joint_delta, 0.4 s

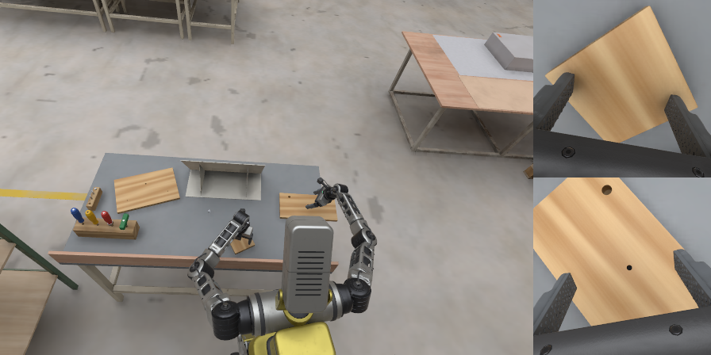R joints 63 37 -59 44 -89 64 -54, 633 -310 83, 34 40 -85, 76 -65 0, 99. L joints 50 18 -58 77 -130 96 18, 489 106 28, 0 0 -100, -47 -88 0, 92. Torso joints 423. Base. Camera -167 242 1437, 58 -20 -79, -20 -98 10

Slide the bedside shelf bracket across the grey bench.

R502495500490501501495500 L487432487477462502639500 T499 B500500500
